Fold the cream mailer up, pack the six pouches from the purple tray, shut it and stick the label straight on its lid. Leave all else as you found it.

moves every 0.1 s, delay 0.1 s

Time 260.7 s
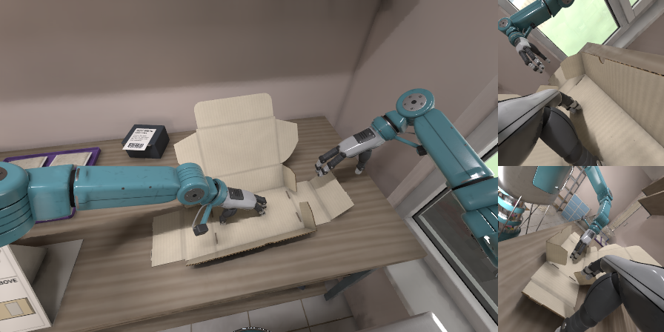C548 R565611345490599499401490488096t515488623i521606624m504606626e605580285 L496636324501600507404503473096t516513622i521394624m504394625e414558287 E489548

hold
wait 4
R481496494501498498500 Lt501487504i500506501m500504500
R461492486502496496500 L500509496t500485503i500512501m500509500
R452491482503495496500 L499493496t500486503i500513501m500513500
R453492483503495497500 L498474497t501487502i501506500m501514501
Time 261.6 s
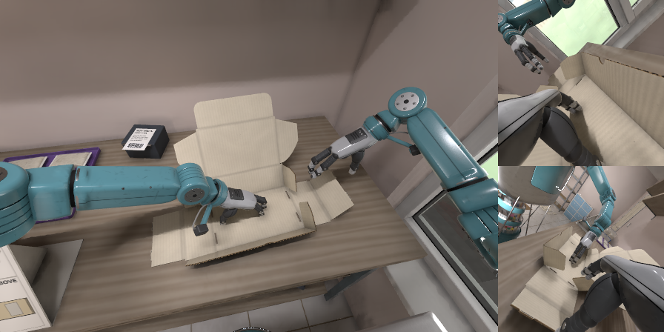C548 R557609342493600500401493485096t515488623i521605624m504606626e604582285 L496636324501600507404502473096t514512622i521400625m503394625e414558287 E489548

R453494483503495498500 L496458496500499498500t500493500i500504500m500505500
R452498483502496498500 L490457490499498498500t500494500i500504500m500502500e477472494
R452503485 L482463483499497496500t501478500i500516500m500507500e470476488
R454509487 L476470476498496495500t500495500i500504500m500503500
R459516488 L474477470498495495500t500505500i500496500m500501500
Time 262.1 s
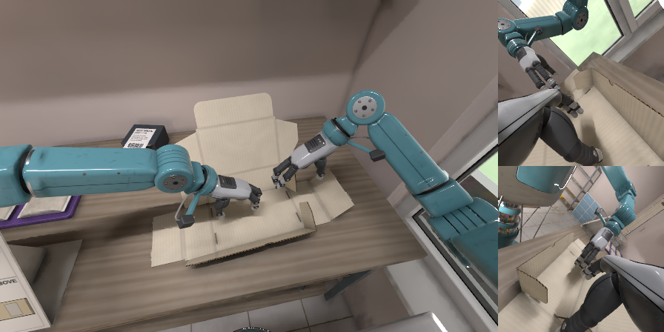C548 R531607333498600504402499478096t515488623i521605624m504606626e594586288 L492618319503600506405505470066t515492625i521413626m504409625e404547284 E489548

R466522490 L475482466499495495500
R478528494 L478490462500496496500
R489532497 L481498458500496497500
R495534498 L484503456499496498500
R496534498 L486505459500496499500
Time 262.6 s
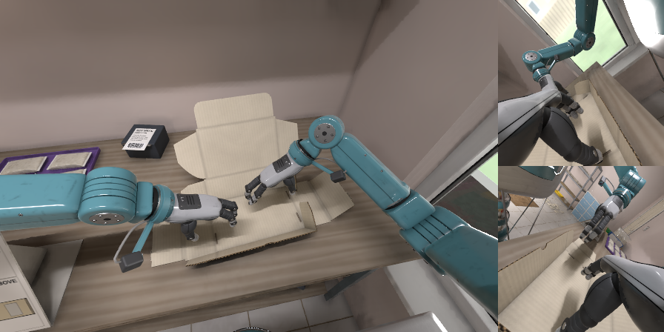C548 R516620329497600504402498478096t515488623i521605624m504606626e586593287 L479610300511599506408513462072t515497625i521410626m504410625e385547268 E489548

R497530499 L492504475500497499500
R499525499 L498501491
R500520500
R500516500 L500501501
R499513500
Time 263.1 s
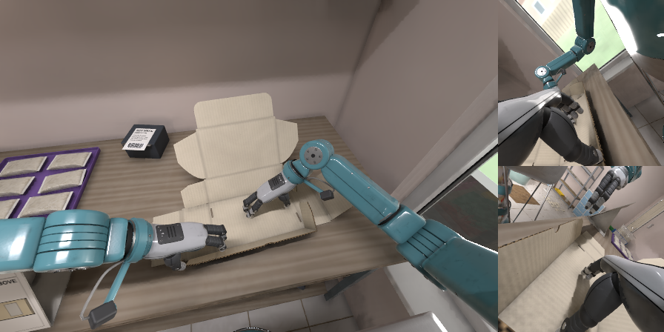C548 R515635329497600504402498478096t515488623i521605624m504606626e584597283 L476611288513599506410514458072t515497625i521410626m504410625e378551260 E489548

R501514499m500501500
R501514499
Rt500502501m499503501
Rm499503501
R502514499t500503501m499504501 L500500501
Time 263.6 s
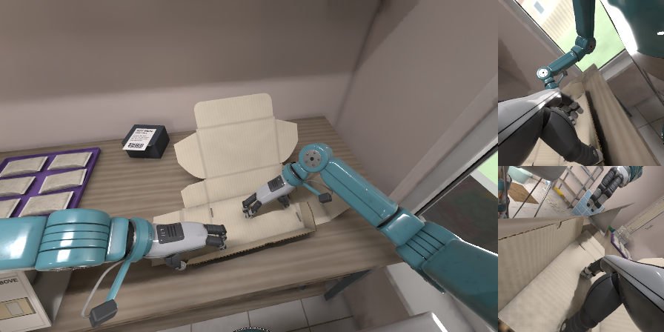C548 R514636329496600505402497478096t515486622i521605624m505604624e584597283 L475611289513599506410514458072t515497625i521410626m504410625e379551260 E489548

hold
Rt500504501
Rm499505501 Le499509496
Le500521491
Rt500505501m498505501 Le500528487
Rm498505501 Le502529487
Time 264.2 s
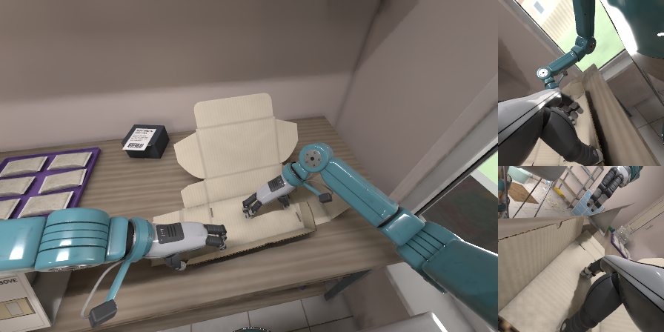C548 R514636329496600505402497478096t515486622i521605624m505605625e584597283 L475611289512599506410514458072t515497625i521410626m504410625e378556259 E489548

Le503529487
Rt500505501m498506501 Le505529487
R500514499499500498500 Le507530486
R500515499t500505501 Le509530486
Rt500505501 Le511530486
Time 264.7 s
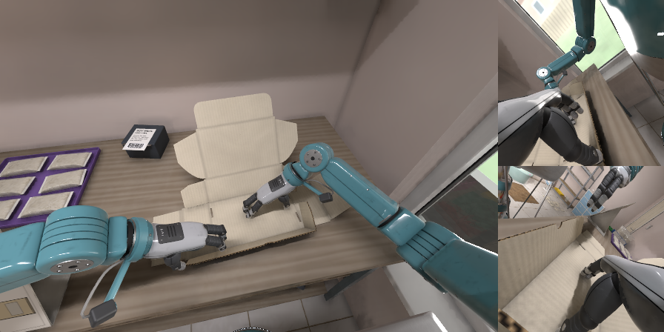C548 R514636330496600505403497478096t515488622i521605624m505606626e584597283 L475611289513599506410514458072t515497625i521410626m504410625e380571251 E489548

Le514531486
Le516531486
Le519531486
Rm497505500 Le523531485
Le527531485
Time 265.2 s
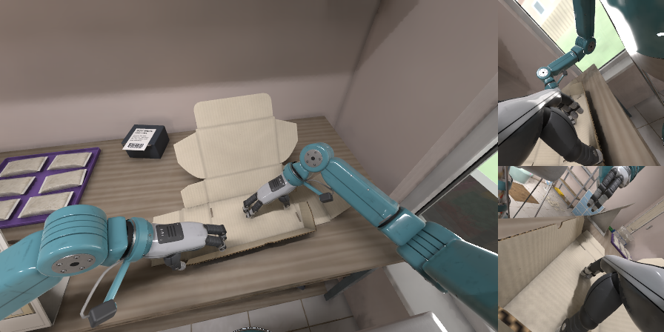C548 R514636330496600505403497478096t516488623i521605624m505606626e584597283 L475611289513599506410514458072t515497625i521410626m504410625e388588244 E489548

Le527528487
R499515499
hold
L499501502
Rt499505501m497504500
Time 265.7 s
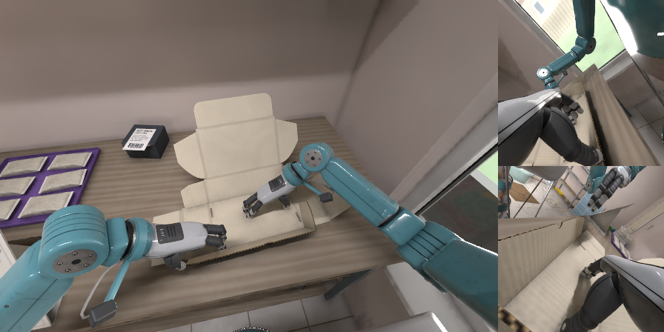C548 R514636330496600505403497478096t516488623i521605624m504607625e584597283 L475611289513599506410514458072t515497625i521410626m504410625e397598238 E489548

hold
Rt499505500m498503500
hold
Rm498502500
Rt499505501
Rm499501501
hold
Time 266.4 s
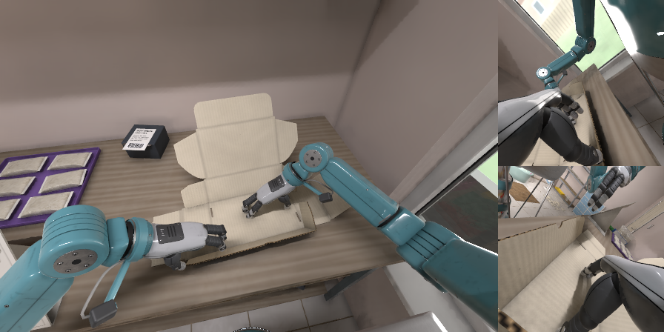C548 R514636330496600505402498478096t515487622i521605624m504608625e584597283 L475611289513599506410514458072t515497625i521410626m504410625e397598238 E489548

Rm499501501
Rm499501501
Rm499500501
Rt498506501
hold
hold
Rm499499502
hold
hold
Rm499498502
hold
hold
hold
Rm499498501
Rm500497501
hold
hold
hold
hold
Rm499496502
Rt497506501
hold
hold
Rm500495502
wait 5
Rm499494502
hold
hold
hold
Lt500501500i500498500m500502500
Rm500494503 Lt500505500i498494500m500516495
Lt500510500i496489500m501535479
Rm500493503 Lt500513499i495488499m502542458
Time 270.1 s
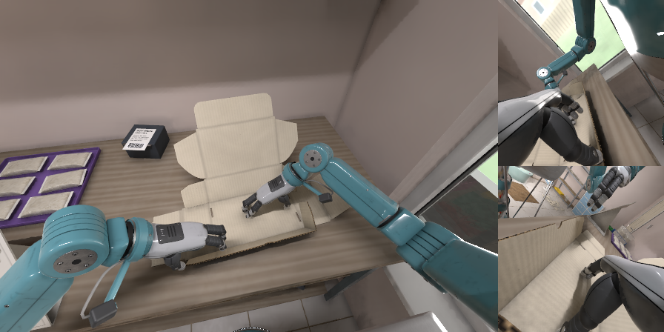C548 R514636330496600505402497478096t515486622i521605624m504607625e584597283 L475611289513599506410514458072t515498625i521407626m504415624e397598238 E489548

Lt500510498i496492498m502528457
hold
Rm500493502
Rt497507501 Lm500501497
hold
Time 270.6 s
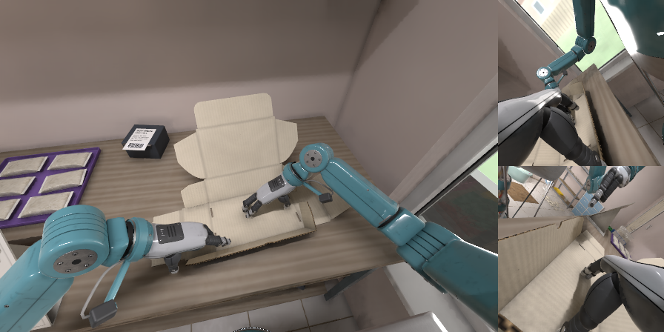C548 R514636330495600505402497478096t515486622i521605624m504607626e584597283 L475611289513599506410514458071t515512623i515394624m506456576e397598238 E489548

Lm500500499
Rm500493501
hold
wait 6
Rm500492503
Rt496507501 L494506495t500490501i500505501
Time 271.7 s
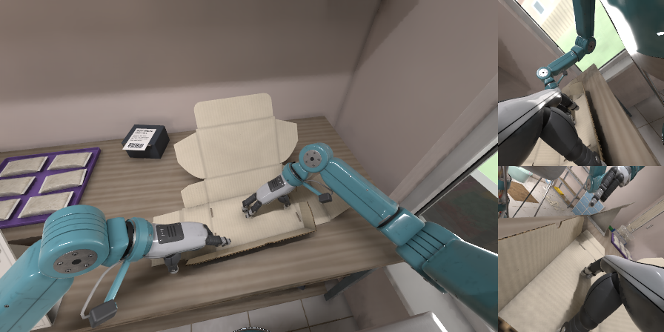C548 R514636330496600505402497478096t515486622i521605624m504607625e584597283 L475611289513599506410514458072t515512623i515394624m506456574e397598238 E489548

L481516482t500485502i500510502e482495465
L470526474500501500500t500492501i500511501e473487448
Rm499492502 L468532475t500495500
L474533489t500497500i500505500
L482530512499500501500t500495500i500504500
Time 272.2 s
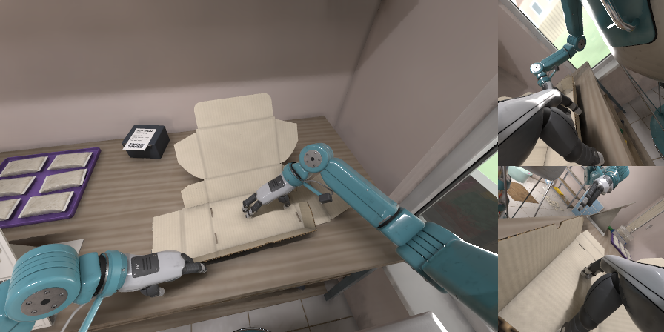C548 R514636330496600505402497479096t515486622i521605624m504607625e584597283 L465621279513599506410514459054t515500625i515406625m506456574e387593220 E489548

L489520530t500485501i500515501m500500497
L494503537499500502500t500499500i500501500m500500499
Rt498507501m500492502 L501492538499500503500m500500501
L511490537498500504500t500507499i500491499
L521494533498500504500m500500501
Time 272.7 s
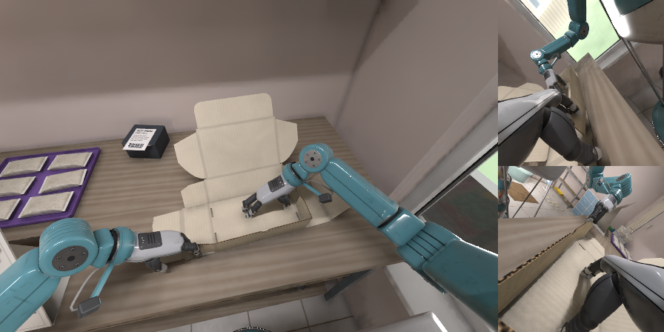C548 R514636330496600505402497478096t514487622i521605624m504606625e584597283 L460627294509599504409510459045t515495625i516412626m506457574e389594228 E489548

L528500526498499504500i499494499
L532505516499499503500
L532510506499500502500i499493499
L528512497
L522512491500500501500
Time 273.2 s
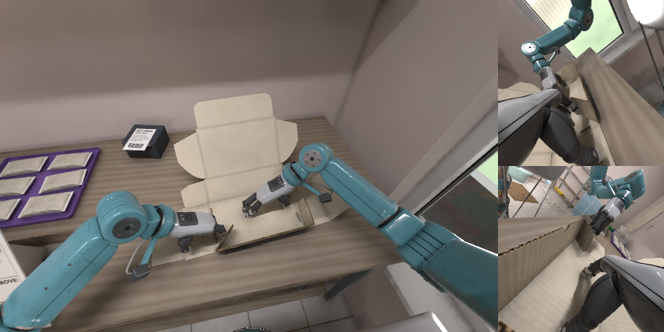C548 R514636329496600505402497478096t514487622i521605624m504606625e584597283 L475628302503600501409504459050t515497624i515407625m506456574e402599244 E489548

L515510491
L507506495i501500500
Rt499506502
Rm500493503 Li501501500
L500501501i500502500
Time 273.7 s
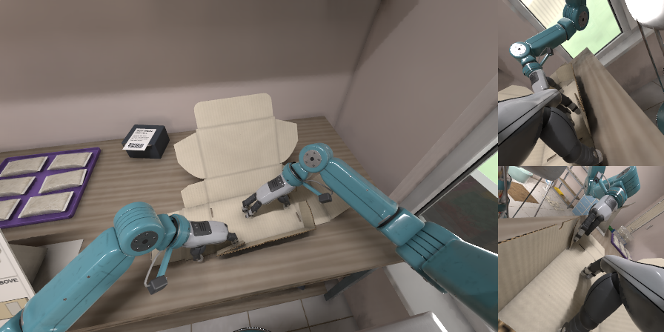C548 R514636329496600505402497478096t515486621i521605624m504606625e584597283 L480631299503600502409503459051t515497624i515406625m506456574e406602243 E489548

Li500502501
Rt499507501 L494500509500499499500i501502501
Rm500495502 L482497527501498496500i501502501
Rm500495501 L469495537503495494500i501502500
Rt499507502 L459494532504493493500i500501500
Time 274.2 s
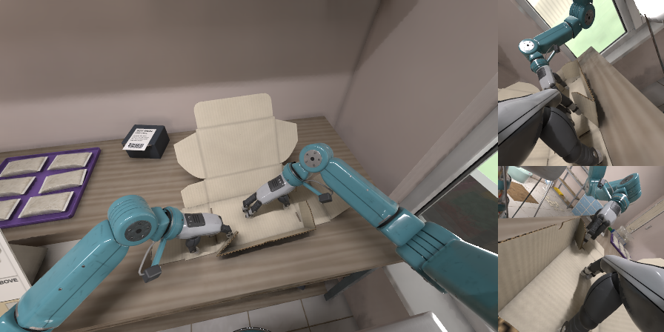C548 R514636330495600505402497478096t515487622i521605624m504606626e584597283 L475630306507600503410507457049t515497624i515409626m506456574e405601244 E489548

Rt499506502m500494501 L453494522504490494500
L449494514503487496500e478492478
L448496509501486498500
Rt499507501 L448499507500485500500
Rm500496502 L454503514499486500500
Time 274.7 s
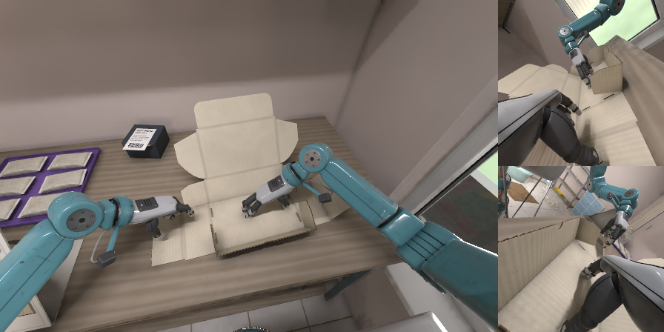C548 R514636330495600505402497478096t515486622i521605624m504605625e584597283 L453627315513599510421517441049t515497624i515409626m506456574e393596236 E489548

L467509530500489500500
L482512543501493500500
Rt500505501 L496514544501496499500
L508510534502498498500
L518504515505500496500
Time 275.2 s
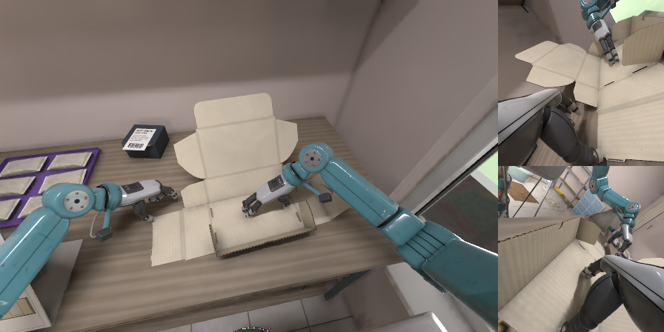C548 R514636330496600506402497478096t515487622i521605624m504606625e584597283 L438632332513598513433518428049t515497624i515409626m506456574e394595241 E489548

L522497496507501495500
L519491482506499495500
Rm499495502 L519486478502497498500
L525483482496494504500
L531483490491492507500
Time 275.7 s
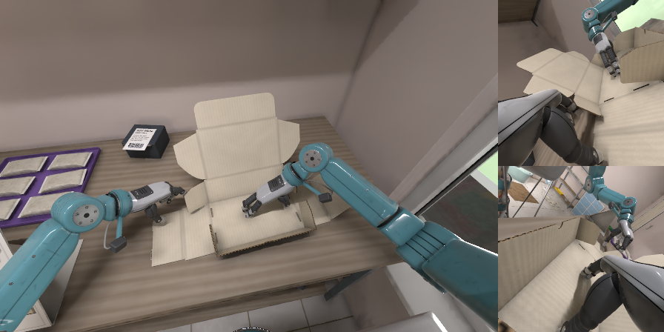C548 R514636330496600506402497478096t515487622i521605624m504606625e584597283 L449627327518596520436527428049t515497624i515410626m506456574e396598237 E489548

L535485497489490508500
L536492501489491508500
L536501504491495506500i500499499
L532510507494498504500
L526515511497500502500i500498499
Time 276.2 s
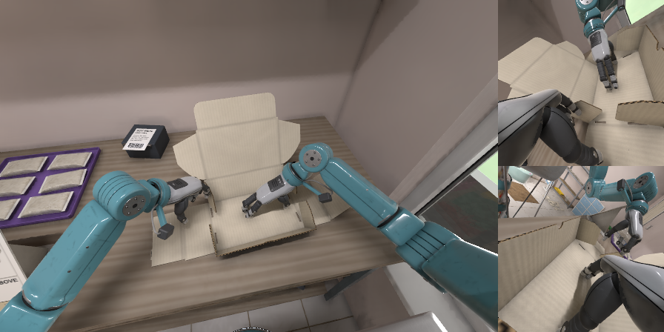C548 R514636330496600505402497478096t515487622i521605624m504606625e584597283 L467623325503600505445506417049t515497624i515410625m506456574e409601249 E489548

L519518514
L513518516
L508514513i500498500
Rm499496501 L503507507500500500500
Li501498501
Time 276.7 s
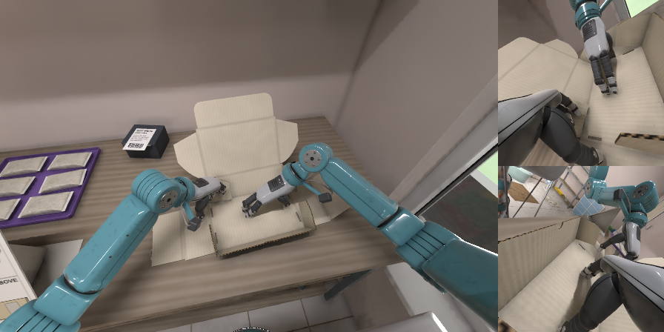C548 R514636330496600505402497478096t515487622i521605624m504606625e584597283 L475631331502600503445504417049t515497624i515409625m506456574e418602254 E489548

hold
Rm500496502 L499499492500502500500
L496495472501508499500i500499500
Rt501505501 L491489461502513498500
L485480466503516497500i499501500
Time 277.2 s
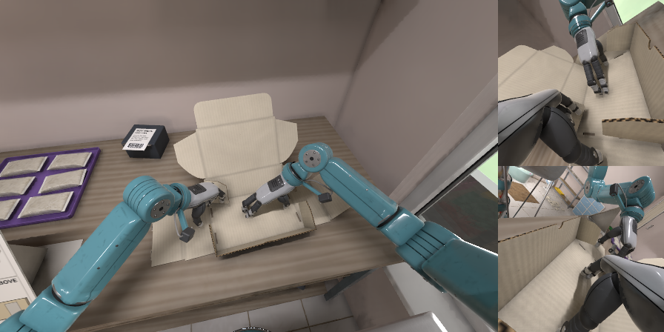C548 R514636330496600506402497478096t515487622i521605624m504606625e584597283 L473629323503600505438505421050t515497624i516408626m506456574e415603251 E489548

L482473477502516495500
L479471486501515492500
L480473492499511488500e477488491
L485480497496504485500
L490487500494497484500
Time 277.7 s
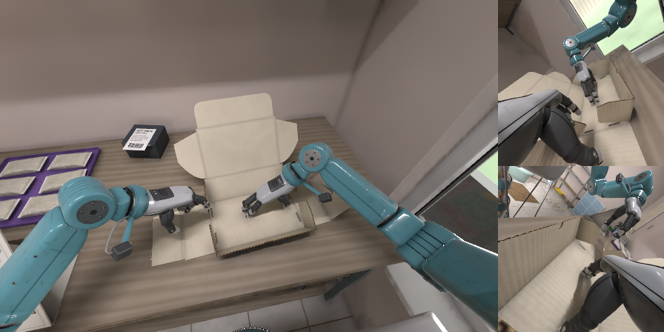C548 R514636330496600506402497478096t515487622i521605624m504606625e584597283 L464615313519598505424518438050t515497624i515409626m506456574e399598243 E489548

L492492502493494484500
L494495503493493484500
L495497504493493484500
L496498504492493484500
L496500504492493485500
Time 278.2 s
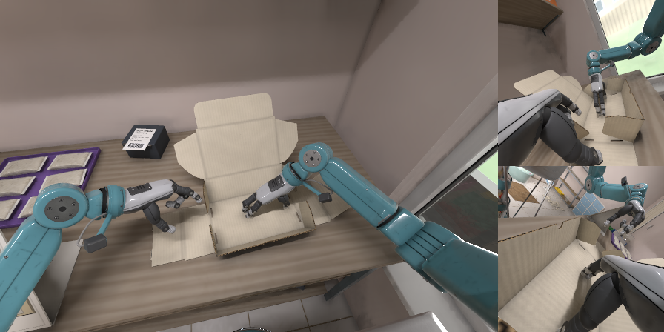C548 R514636330496600506402497478096t515487622i521605624m504607625e584597283 L462611313547588497438530427050t515497624i515409626m506456574e397599237 E489548

L497501504493493485500
Rm499496502 L497502504493492484500
Rt500505501 L497502505493492484500
L498504505493493485500
L499505506493493485500
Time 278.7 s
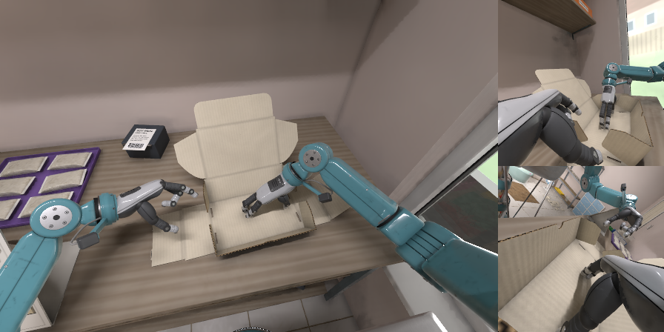C548 R514636330496600506403497478096t515487622i521605624m504606625e584597283 L461610314571570494459535416050t515497624i515409626m506456574e400602231 E489548

L499506506493493485500
L499507506493493485500
L499507506493493484500
L499508507493492484500
L499508507493492485500
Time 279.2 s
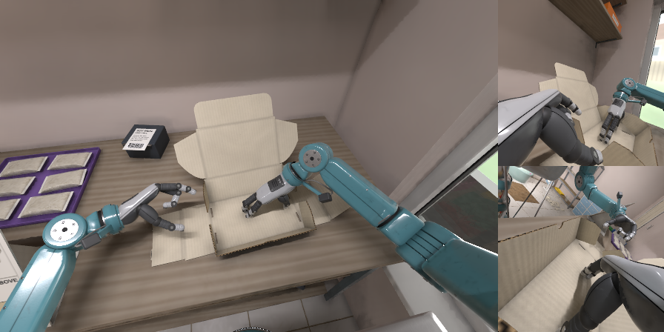C548 R514636330496600506403497478096t515487622i521605624m504607625e584597283 L462612317589546497480532407050t515497624i515409626m506456574e407607227 E489548

L500508506493493485500
L500507506493493485500
Rt501505501m499495502 L501507505494494488500
L500504503497497493500
L500501502
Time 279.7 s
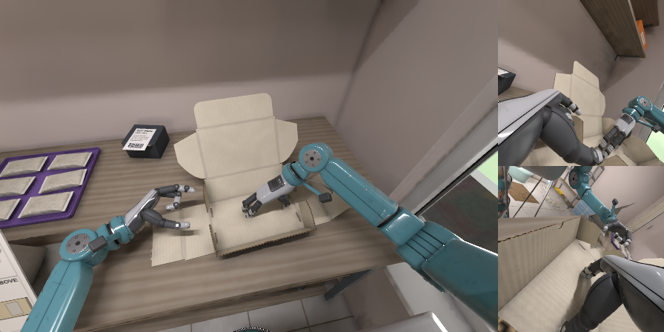C548 R514636330496600506403497478096t515487622i521605624m504606625e584597283 L462614320597523504499523403050t515497624i515409626m506456574e415611224 E489548

hold
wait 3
L500502502
L500502503
hold
hold
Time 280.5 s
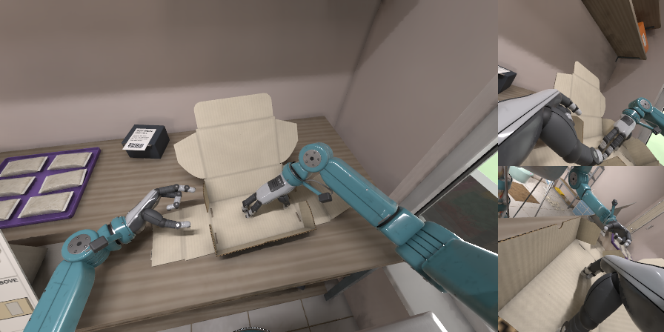C548 R514636330496600506403497478096t515487622i521605624m504606625e584597283 L462615320597522504499523403050t515497624i515409626m506456574e416611224 E489548

hold
hold
hold
hold
hold
hold
hold
hold
hold
hold
hold
hold
hold
hold
hold
hold
hold
hold
hold
hold
hold
hold
hold
Rm500495502
hold
hold
Rt501505501
hold
hold
hold
hold
hold
hold
hold
hold
Rm499495502
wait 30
Lt500501500i500498499
Lt500510499i501488496m499496511
Lt500524495i504474491m498475534
Lt500533486i505469485m498435538
Lt498528484i505474485m499422520
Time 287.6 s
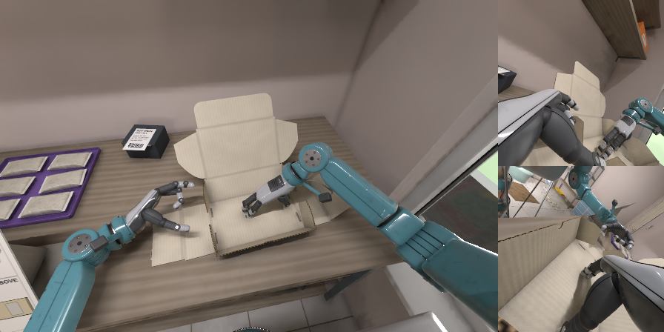C548 R514636330496600506403497478096t515487622i521605624m504606625e584597283 L462615320597522504499523403068t515508623i516396622m505452589e416611224 E489548

Lt498516488m500442501
Lt501506494
Lt502502497m500489496
Lm500494497
hold
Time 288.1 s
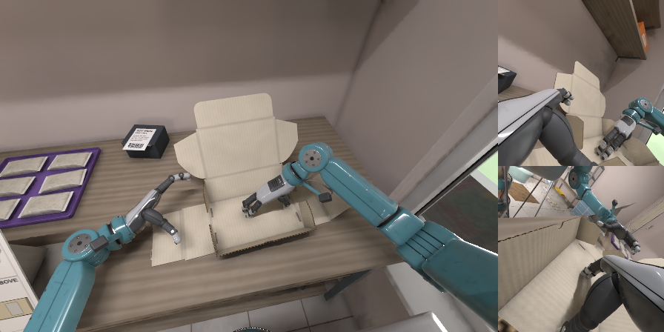C548 R514636330496600506403497478096t515487622i521605624m504606625e584597283 L462615320597522504499523403096t515536607i521371607m504372610e416611224 E489548

hold
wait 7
L512502504
L523503506
L526504505
Rm499495502 L520507502
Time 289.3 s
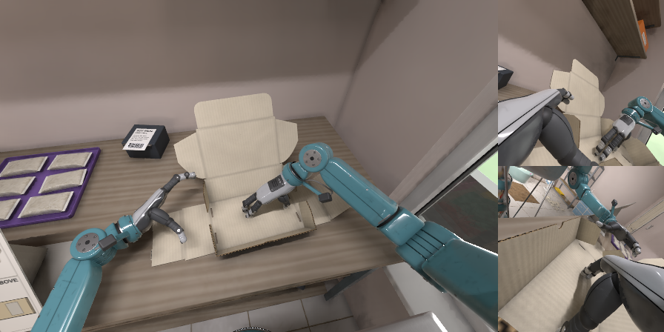C548 R514636330496600506403497478096t515487622i521605624m504606625e584597283 L467615321598522504499523403096t516536606i521371607m504370608e418612225 E489548

L512509498
L505511494
L503509491
L503506489
L504504487
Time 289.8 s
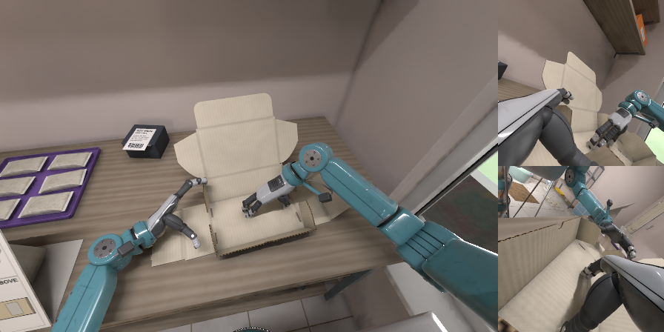C548 R514636330496600506403497478096t515487622i521605624m504606625e584597283 L473619318597522504499523403096t516536606i521371607m504370608e422613222 E489548

L504504485
L504505485499500500500
L505505486499499500500m499501501
L506507487499497500500
L507507489500495500500
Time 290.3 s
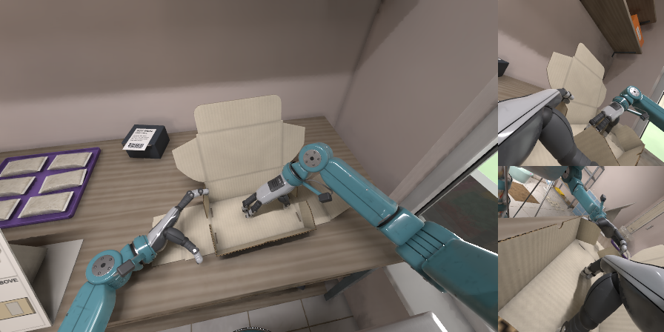C548 R514636330496600506403497478096t515487622i521605624m504606625e584597283 L475621310597522505500523403096t516536606i521371607m505369608e423613214 E489548

L504505494
L501503499499499500500
Rt501505501
Lm498501501
hold
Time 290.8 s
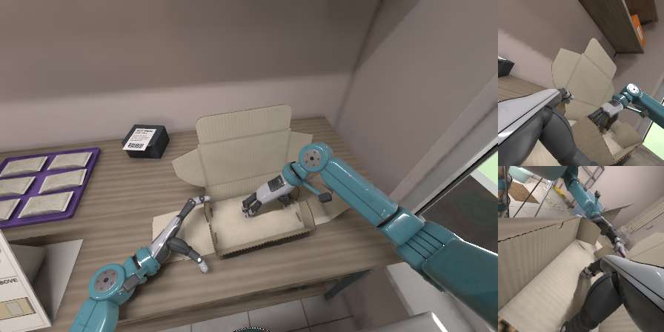C548 R514636330496600506403497478096t515487622i521605624m504606625e584597283 L477623307597522510504523403096t516536606i521371607m505369608e426613209 E489548

L500501502
hold
Lm497501500
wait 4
Lm498500499
hold
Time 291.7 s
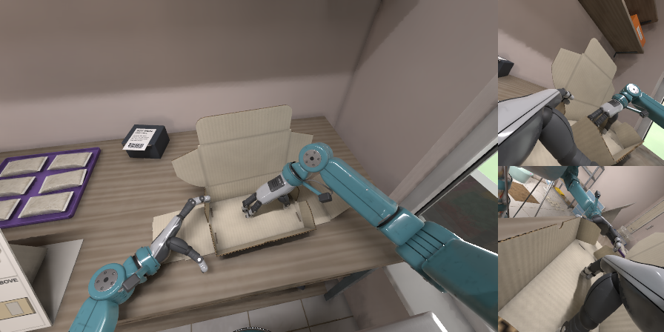C548 R514636330496600506403497478096t515487622i521605624m504606625e584597283 L477623307597522510504523403096t516536606i521371607m504370609e426613209 E489548

hold
Lm498499500
hold
hold
hold
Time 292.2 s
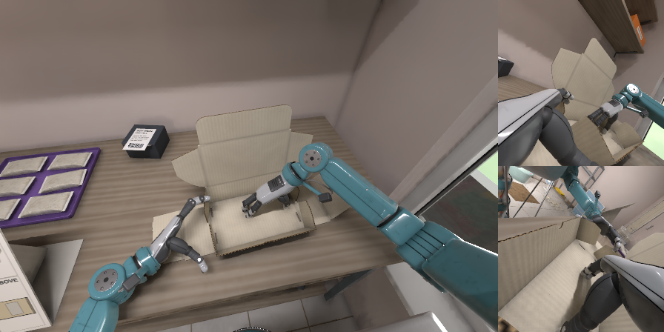C548 R514636330496600506403497478096t515487622i521605624m504606625e584597283 L477623307597522510504523403096t516536606i521371607m504369608e426613209 E489548

hold
hold
Lm498500501
hold
hold
Rm500495502 Lm498501500
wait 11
Rm499494501
hold
hold
hold
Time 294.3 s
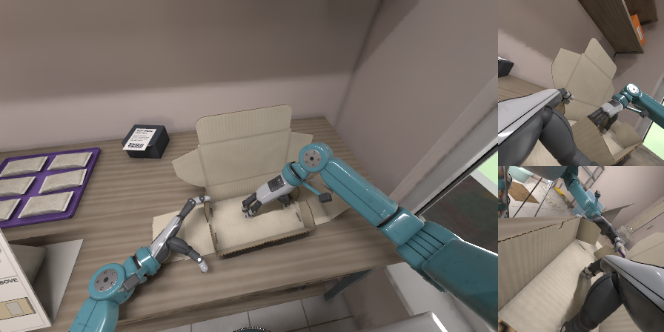C548 R514636330496600506403497478096t515487622i521605624m504606625e584597283 L477623307597522510504523403096t516536606i521371607m504370608e426613209 E489548

hold
Rm500495502
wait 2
Rm500495503 L504503503499495500500
L508505506499488500500e515501487
Rt501505501 L511505507499483499500e516500484
L511506507499482499500e514499485
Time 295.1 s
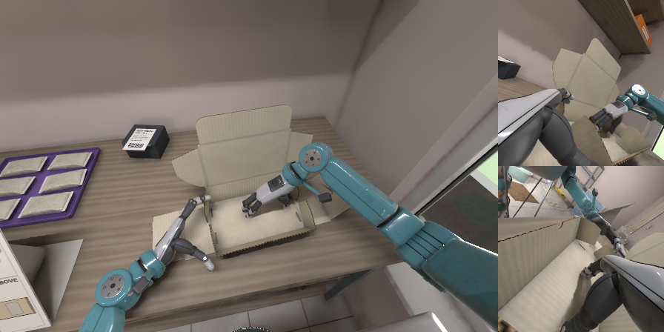C548 R514636330496600506403497478096t515487622i521605624m504606625e584597283 L479623309595523520515523404096t516536606i521371607m506370608e429613206 E489548

L508506505499487500500m496500500e510499490
Lm495500500
L501503503m494501501
hold
Lm493501501
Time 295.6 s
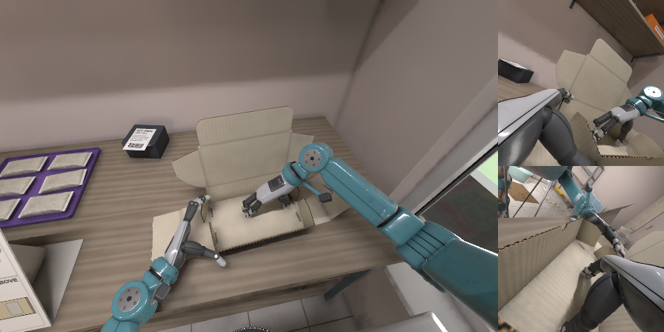C548 R514636330495600506403497478096t515487622i521605624m504606626e584597283 L482624310591523535529524407096t515537606i521371607m506369608e433613202 E489548

Rm499495501
hold
hold
Lm493502501
Lt501499502
Lt506492509
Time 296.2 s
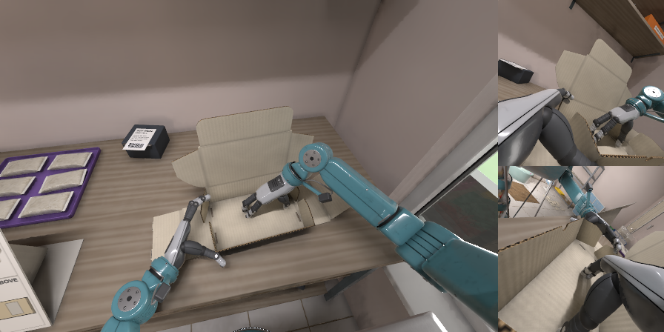C548 R514636330496600506403497478096t515487622i521605624m504606625e584597283 L482624310591523535529525408096t515537606i521371607m505369608e433613202 E489548

Rt502505501m500495502
Lt508496505
Lt510502499
Lt506504498
L500504502497500498500t500497503
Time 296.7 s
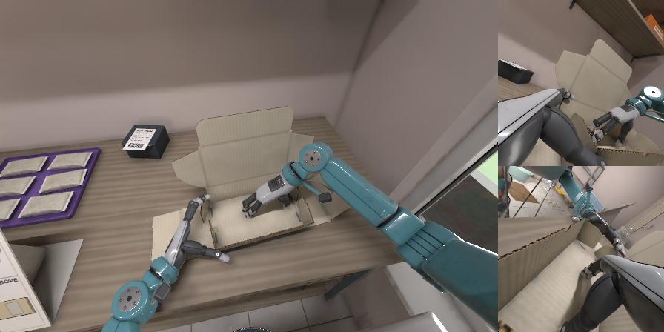C548 R514636330496600506403497478096t515487622i521605624m504607625e584597283 L482624310591523535529525408096t526532613i521371607m504369608e433613202 E489548

Lt489494504
Lt486495502
Lt482498499
Lt481494500m494501500
Lt484493501m493501500
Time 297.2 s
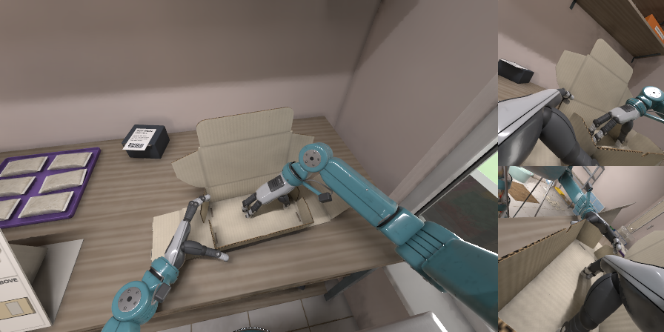C548 R514636330496600506403497478096t515488622i521605624m504607625e584597283 L482624310591523535529525408096t513527616i521371607m504370608e433613202 E489548

Rm500494502 Lt498495503m492500500
Lt518501503m490500500
Lt529504501m488499499
hold
hold
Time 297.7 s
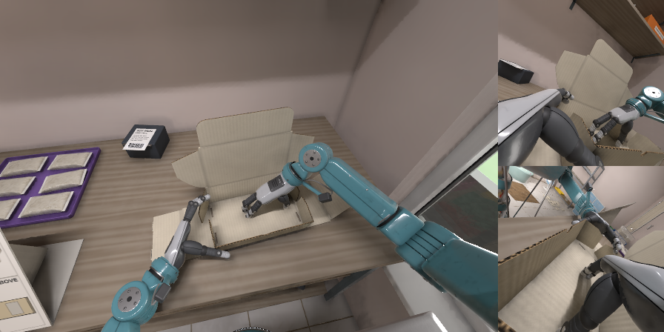C548 R514636330496600506403497478096t515487622i521605624m504607625e584597283 L482624310591523535529525408096t522522619i521371607m502367607e433613202 E489548

Lt497502499
Lt493498501
hold
Lt495497502
Lt496497501
